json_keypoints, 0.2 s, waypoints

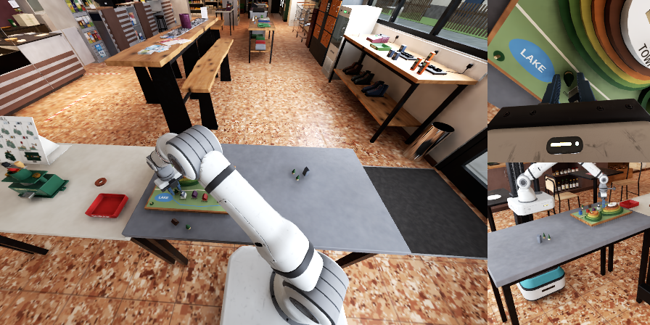R 414 537 45, 1 1 -100, 82 -57 0, 28. Base. Camera 3 158 745, 67 6 -74, 9 -100 0
{"arm": {"points": [413.0, 535.9, 165.0, 394.1, 551.0, 45.1, 433.3, 523.6, 45.0]}, "base": [0.0, 0.0, 0.000]}

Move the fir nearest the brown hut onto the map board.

{"arm": {"points": [401.1, 527.9, 209.2, 380.1, 544.4, 89.2, 423.4, 514.1, 89.1]}, "base": [0.2, 0.0, 0.000]}
